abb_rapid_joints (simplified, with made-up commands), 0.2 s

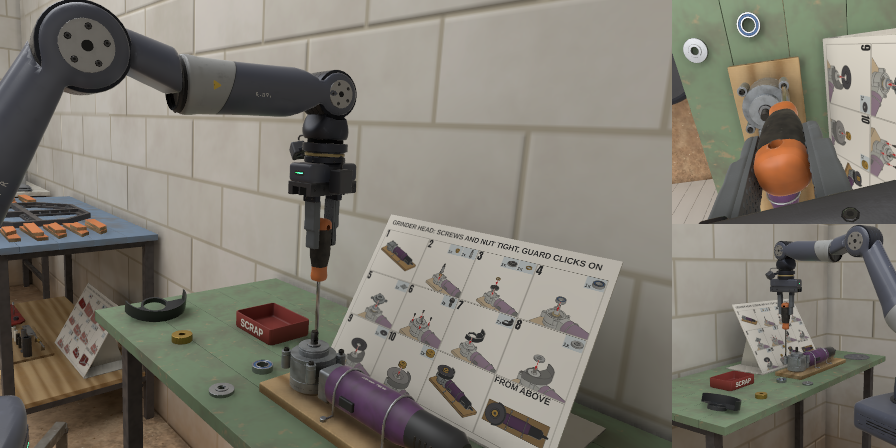R joints -15 39 49 0 91 72, 587 139 247, 1 0 -100, 84 54 1, 31. Torso joints 453. Camera 348 -617 411, 32 93 -17, 95 -32 6
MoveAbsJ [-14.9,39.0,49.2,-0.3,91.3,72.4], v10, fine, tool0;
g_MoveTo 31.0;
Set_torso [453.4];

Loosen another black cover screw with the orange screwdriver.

MoveAbsJ [-14.8,39.0,49.6,-0.1,90.9,42.8], v10, fine, tool0;
g_MoveTo 0.4;
